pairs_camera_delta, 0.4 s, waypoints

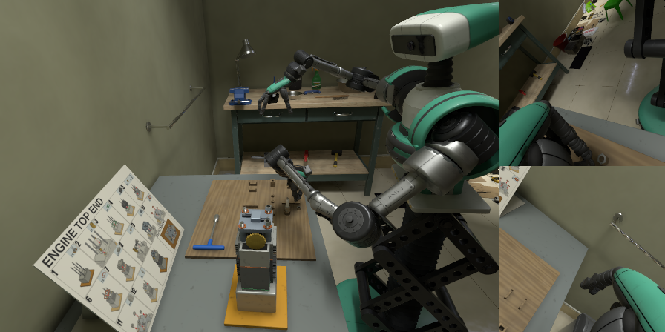R 106 -220 1167, 3 90 43, -100 1 5, 96, tips 15 -13 123, 23 104 125, 6 106 125, -10 40 66, -22 39 59. L 178 113 1059, 4 90 44, -68 35 -64, 0, tips 15 -37 124, 17 -50 125, 6 -44 72, -10 -41 64, -21 -39 57. Base. Camera 646, -4 -90 -44

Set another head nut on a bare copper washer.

R: position x=+0 y=+0 z=+0 thumb thumb_x=+0 thumb_y=+0 thumb_z=+0 index index_x=+0 index_y=+1 index_z=+0 ring ring_x=+0 ring_y=+0 ring_z=+0 little little_x=+1 little_y=+0 little_z=-1 | L: position x=-2 y=+2 z=-2 grip=+13 thumb thumb_x=+0 thumb_y=+10 thumb_z=+0 index index_x=-2 index_y=-16 index_z=+0 middle middle_x=+0 middle_y=+0 middle_z=+2 ring ring_x=+0 ring_y=+0 ring_z=+1 little little_x=+0 little_y=+0 little_z=+3 | base forward=+0 left=+0 turn_left=+0.0
